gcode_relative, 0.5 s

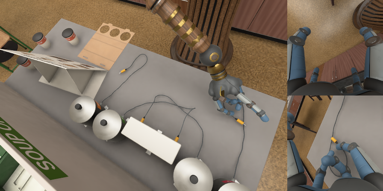R 771 227 39, 42 59 -69, -40 -56 -73, 95, tips 0 -141 158, 17 0 178, 0 -26 113, -18 0 179. L 337 681 422, 0 0 -100, 0 -100 0, 195, tips 0 110 179, 110 0 179, 0 -110 179, -110 0 179. Base. Camera 1053 27 762, -29 -28 -91, -34 92 -18

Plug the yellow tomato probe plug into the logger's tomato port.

T1 G91 G1 X15.3 Y8.8 Z-6.0 A0.0 B0.0 C7.1 S95.6
